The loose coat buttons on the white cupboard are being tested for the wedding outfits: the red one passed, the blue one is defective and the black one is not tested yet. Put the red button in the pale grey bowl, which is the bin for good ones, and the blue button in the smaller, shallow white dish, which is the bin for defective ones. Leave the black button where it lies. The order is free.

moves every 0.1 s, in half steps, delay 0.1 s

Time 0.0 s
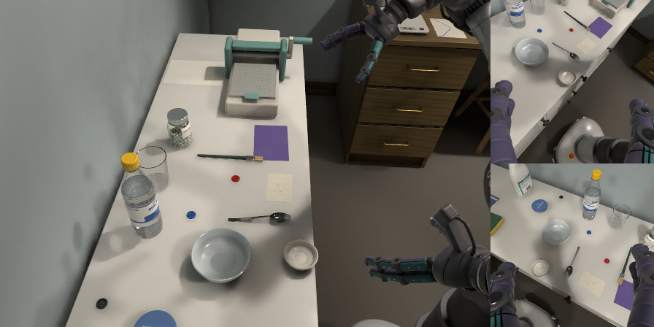C546 R541589394428563469455493589083t500450596i508549597m492549597e610584441 L548600313466563570584487553083t500550596i508451597m492451597e591580235

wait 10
R500502498500498498500
R496508488496494494500
R491520470492488488500
R485532454486482480500
R481544444479480471500e466460483
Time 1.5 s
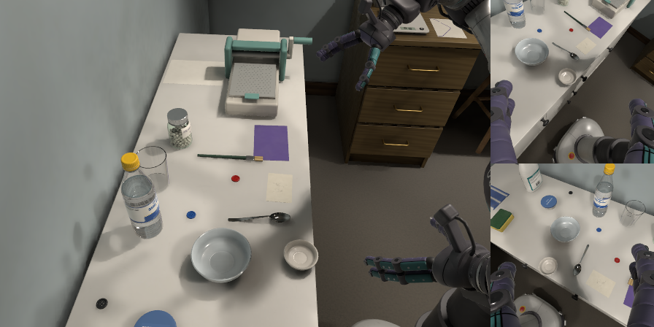C546 R539592390435566462449499586083t500450596i508549597m492549597e609582440 L548600313466563570584487553083t500550596i508451597m492451597e590580235

R473554441473484467500e459450475
R461558447469494469500e449448467
R449566461469510471500e441450457
R434574482477526477500e435454448
R422580510488542486500e431462440
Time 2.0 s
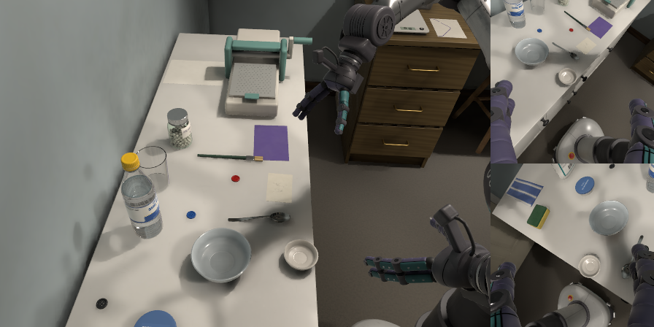C546 R529608376455568441451536579083t500450596i508549597m492549597e596569432 L548600313466563570584487553083t500550596i508451597m492451597e590580235

R415582542500552496500e433470434
R414574570516556508500e438478431
R422558590530556517500
R436538597536552519500
R450516591538544521500e461496441
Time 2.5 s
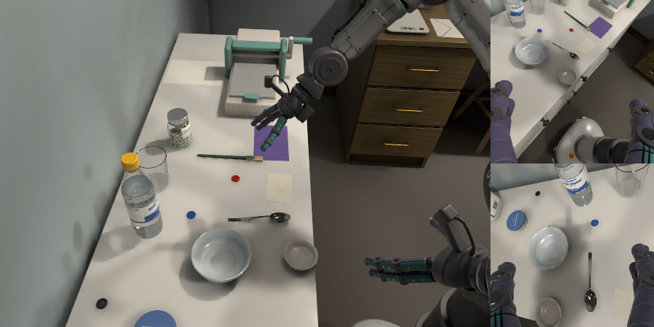C546 R507628393431569477493525597083t500450596i508549597m492549597e578562415 L548600313466563570584487553083t500550596i508451597m492451597e590580235

R462500575536534521500e471500455
R477496555530524515500e479502466
R487494532518512508500e489500478
R496496512508504504500
hold
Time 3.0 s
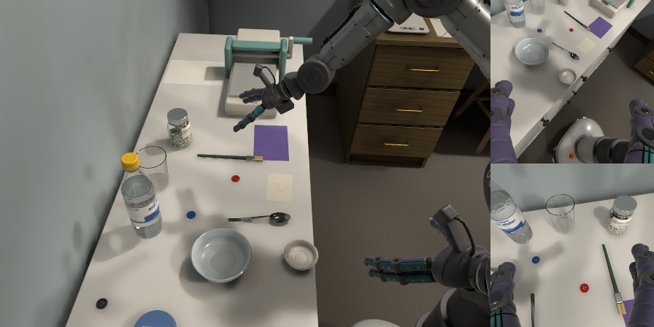C546 R499628409421560511514500599083t500450596i508549597m492549597e571562404 L548600313466563570584487553083t500550596i508451597m492451597e590580235

hold
R500500500
R500506500e500506500 L500506500e500506500
R500518500e500520500 L502518500e500520500
R500532500e500534500 L502532500e500534500
R500544500e500542502 L500544500e500542500
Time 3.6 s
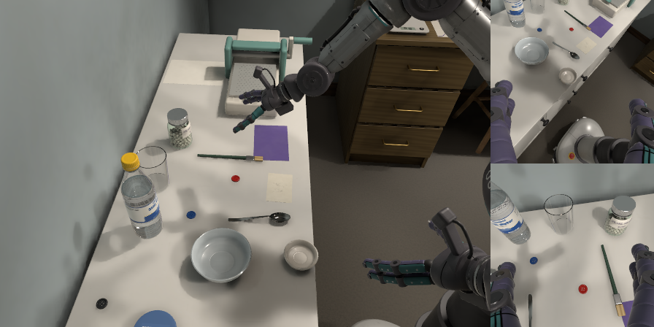C546 R499630410421560512514500599083t500450596i508549597m492549597e571564403 L548602313466563570584487553083t500550596i508451597m492451597e591582235

R502552500e496548504 L500552500e500546498
R502548500e498544502 L500548500e500542500
R500542500e500542500 L500540500e500540500
R500538500e500540498 L500538500e500540500
R500538500e500538500 L502538500e500540500
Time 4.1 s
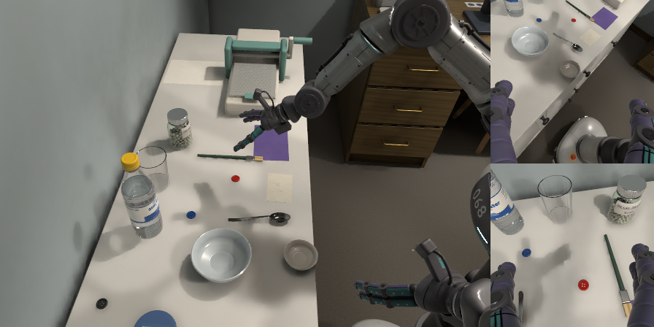C546 R499643410421560512514500599083t500450596i508549597m492549597e570576404 L548614313466563570584487553083t500550596i508451597m492451597e590593235

R500538500e500538500 L502538500e500538500
R500538500e500538500 L500538500e500538500
R502538500e502538500 L500538500e500538500
R502538500e502538500 L500538500e500540500
R500534500e502538498 L500534500e500540500
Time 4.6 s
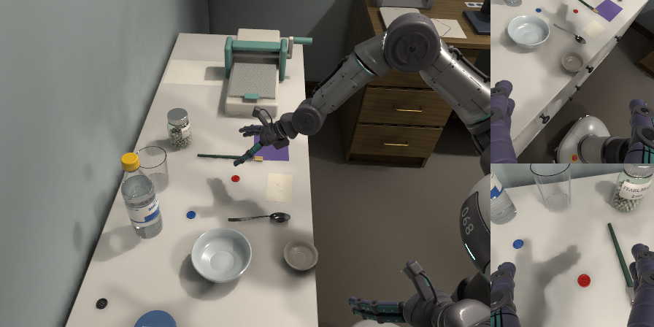C546 R499654410421560512514500599083t500450596i508549597m492549597e570587404 L548625313466563570584487553083t500550596i508451597m492451597e591604235

R500526500e504532496 L500526500e500534502
R500512500e504516498 L500512500e500520502
hold
hold
hold
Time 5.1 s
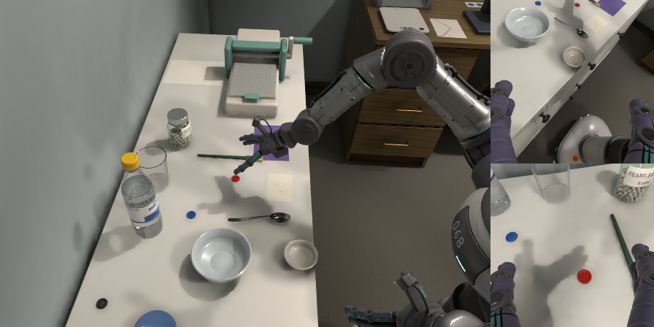C546 R499659410421560512514500599083t500450596i508549597m492549597e571593403 L548631313466563570584487553083t500550596i508451597m492451597e590611235

hold
R496508500498500498500t500501500i500499500m500499500
R492520500498500496500t500504500i500496500m500496500
R484536502500498496500t500508500i500492500m500492500
R478548501500498496500t500510496i500490496m500490496
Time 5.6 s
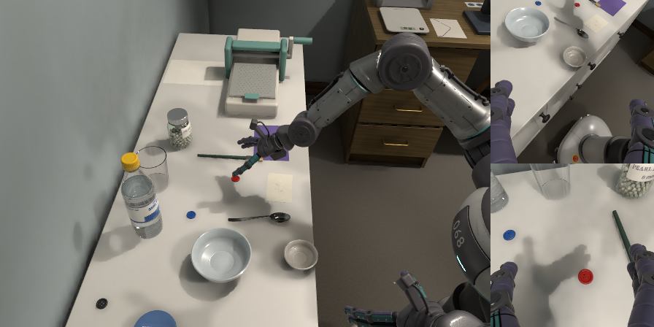C546 R497662410422562511514500599082t500453596i508546597m492546597e570595403 L548631313466563570584487553083t500550596i508451597m492451597e590611235

R480556502498498496500t500511493i500490493m500490493
R486556500498496494500t500509491i500489490m500489490
R494542500t500508491i500490491m500490491 L502500500
R498526502500498496500t500509494i500490494m500490494
R500512500t500510497i500497497m500497497
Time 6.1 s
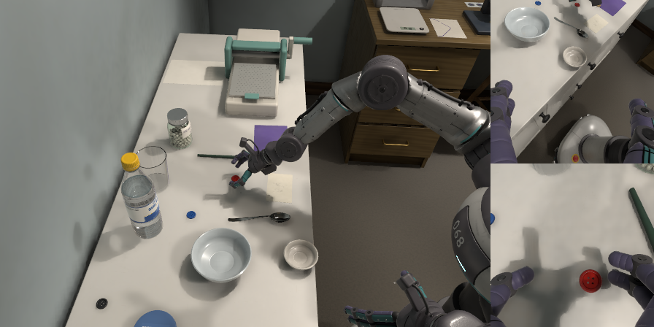C546 R493675410424565509512501599049t500468586i508528587m492528587e564606405 L548631313466563570584487553083t500550596i508451597m492451597e590611235

R500504500i500497499m500497499
Rt500504499i500497499m500497499
Rt500505499
Rt500499500
R500504498t500501499i500497499m500497499
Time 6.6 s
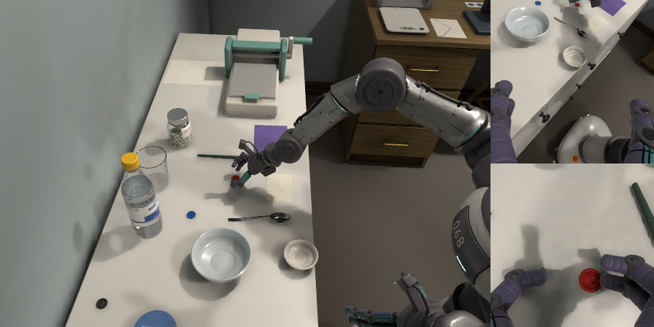C546 R493676410425566508511500599034t500478584i508523585m492523585e563608405 L548631312466563570584487553083t500550596i508451597m492451597e591611235

R498508496t500507497i500492497m500492497
R498510494t500499500i500499500m500499500
R498510496t500498501i500502501m500502501
R496510496
R498510496
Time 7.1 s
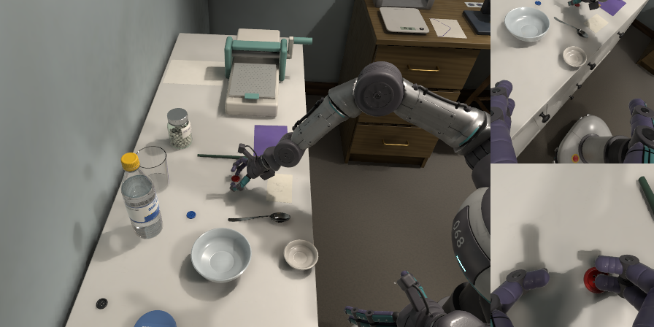C546 R493679409425566508511500599033t500478584i508521584m492521584e562610404 L548631313466563570584487553083t500550596i508451597m492451597e591611235

R500510498
R500510500
R500510500
R500510500
R500500500
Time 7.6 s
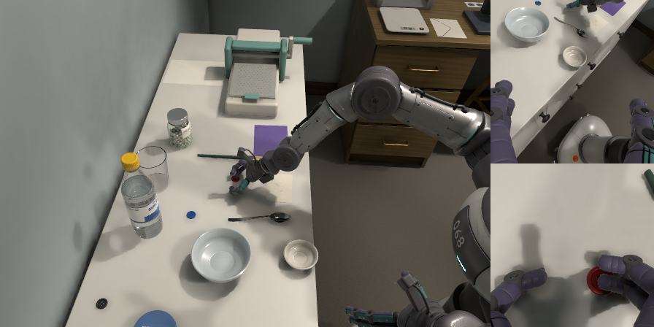C546 R492681408425565509511500599034t500477584i508522585m492522584e562612404 L548631312466563570584487553083t500550596i508451597m492451597e591611235

hold
Rm500501502
hold
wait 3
R506502496500498500500
R512502492500494500500
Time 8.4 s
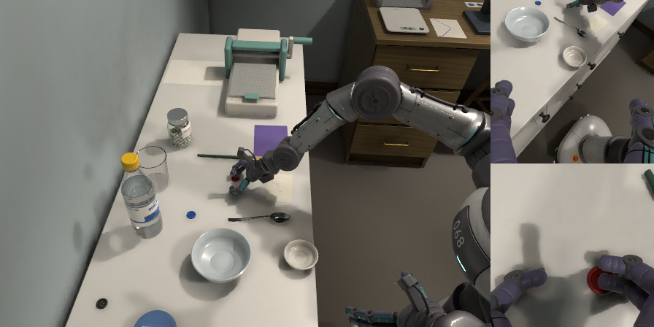C546 R492681408425566508511500599034t500477584i508522585m492522585e562611404 L548631312466563570584487553083t500550596i508451597m492451597e591611235

R518502486498490500500
R524502481498488500500
R527502479500486500500
R527502479500486500500
R527502479500488500500m500500501
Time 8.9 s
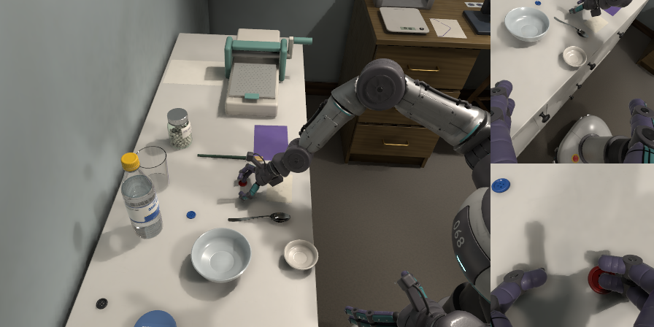C546 R498681404424565501501500600034t500477584i508522585m492523585e564609407 L548631312466563570584487553083t500550596i508451597m492451597e591611235

R529502479500488500500
R524500481498488500500
R518500484498490500500
R512502492
hold
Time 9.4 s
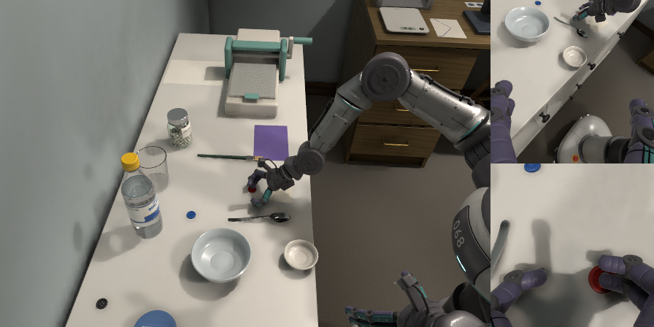C546 R504681399425565493491500600035t500477584i508522585m492523585e567607411 L548631312466563570584487553083t500550596i508451597m492451597e591611235

hold
hold
R500500500502496488500
R498496500505492476500
R498492500507492470500
R498488500507492468500
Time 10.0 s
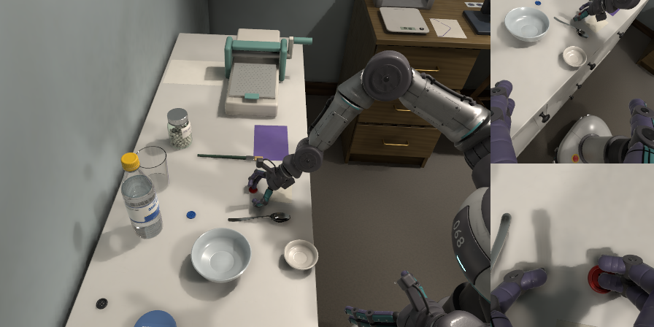C546 R504681399431572492488499599034t500477584i508522585m492523585e566605409 L548631312466563570584487553083t500550596i508451597m492451597e591611235

R500486504507492468500m500500499
R502486508507492466500
R502492514507492466500
R502498518507492466500
R504504518509492466500
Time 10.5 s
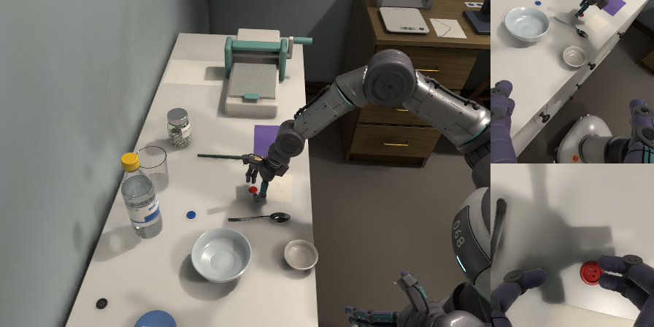C546 R505678400457590493480498598034t500477584i508522585m492523585e564602401 L548631312466563570584487553083t500550596i508451597m492451597e591611235

R504508514509490466500
R502508508507490466500
R500508504507492468500
R500506502507494470500
R500504500507494474500
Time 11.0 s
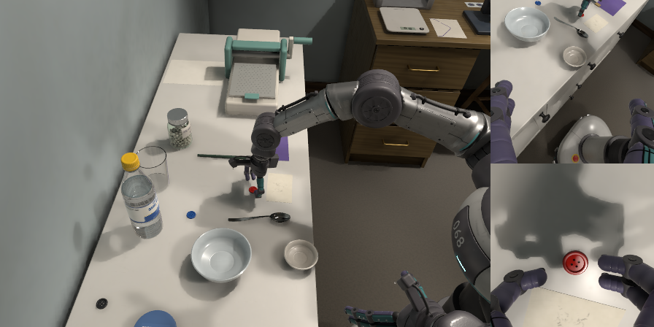C546 R505680404487599497471499596034t500477584i508522585m492523585e559612397 L548631313466563570584487553083t500550596i508451597m492451597e591611235

R500502500502496484500
R500500500500498494500
hold
hold
R502508498
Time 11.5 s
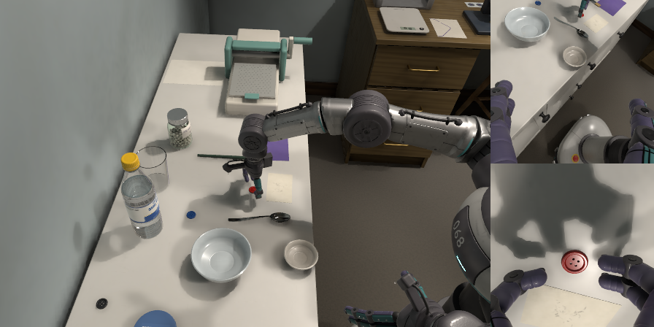C546 R506681404500600499468501595034t500477584i508522585m492523585e557620395 L548631312466563570584487553083t500550596i508451597m492451597e591611235

R504516498
R504516498
R502512500
R502506500
R500502500
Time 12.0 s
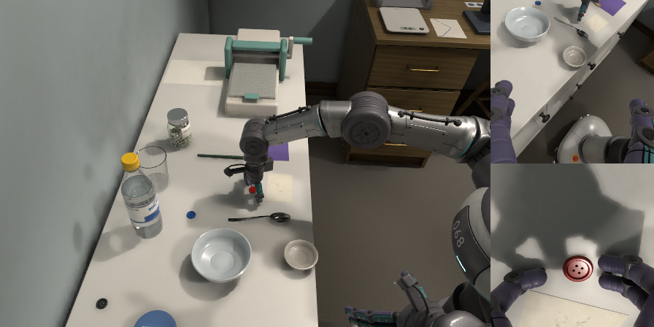C546 R506684403500600500468500595034t500477584i508522585m492523585e557621395 L548631312466563570584487553083t500550596i508451597m492451597e591611235

R500502500
Rm500500501
Rt500501500i500499501m500499501
Rt500505500i500495500m500495500
hold
Ri500495500m500495500
Ri500495500m500495500
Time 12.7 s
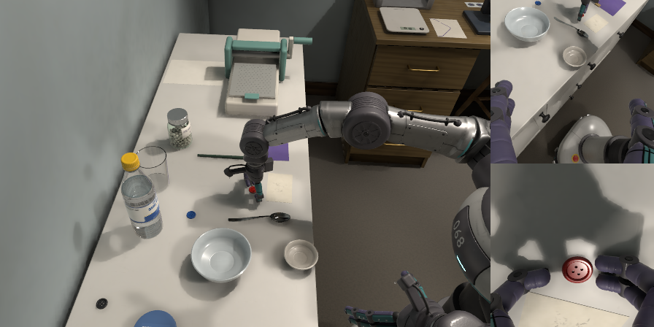C546 R506684403500600500468500595028t500480584i508519584m492520584e557621395 L548631312466563570584487553083t500550596i508451597m492451597e591611235

hold
Rt500502500i500496500m500496500
Rt500503501i500496501m500496501
Ri500496501m500496501
Rt500504500i500496500m500496500
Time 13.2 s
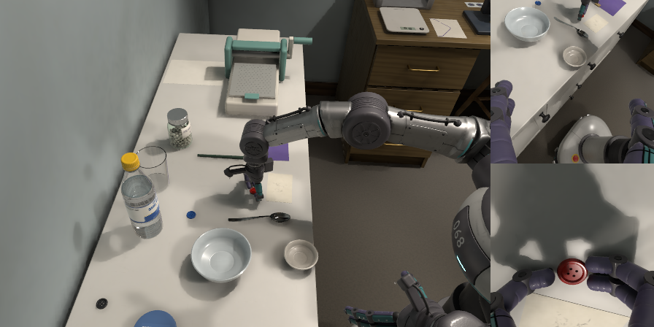C546 R506684403500600499468501595020t500483584i508513584m492514584e557621395 L548631312466563570584487553083t500550596i508451597m492451597e591611235

Rt500501500i500495500m500495500
Ri500499500m500499500
Rt500502499i500498499m500498499
Rt500504498i500497498m500497498
R500500500500500502500t500505498i500496498m500496498
R500490500504500512500
R502476498505500524500
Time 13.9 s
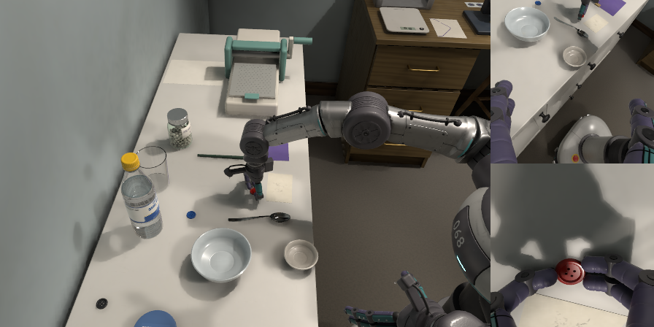C546 R506684403500600499468500595016t500484584i508511585m492512585e557620395 L548631312466563570584487553083t500550596i508451597m492451597e591611235

R502452492505498532500
R498436484505498534500
R489432462503498536500
R479436438503498536500
R472452417499496536500
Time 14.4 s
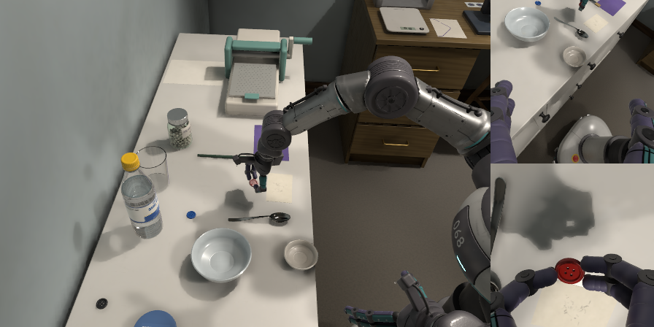C546 R505671399471596504469487594016t500484584i508511585m492511585e563599392 L548631313466563570584487553083t500550596i508451597m492451597e591611235

R468472407495494536500
R466488403489492534500
R466496403485490530500
R464504403481486526500
R466508405477484523500
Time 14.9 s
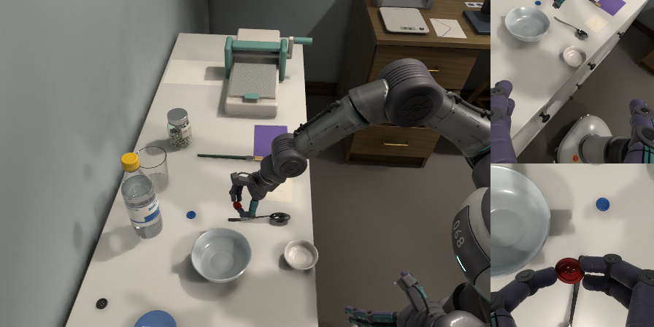C546 R496664374442581496469482593016t500484584i508511585m492511585e565595379 L548631312466563570584487553083t500550596i508451597m492451597e591611235

R470514419473484521500
R475518435474484519500
R485522460476484517500
R494522482478486513500
R498512496486492508500
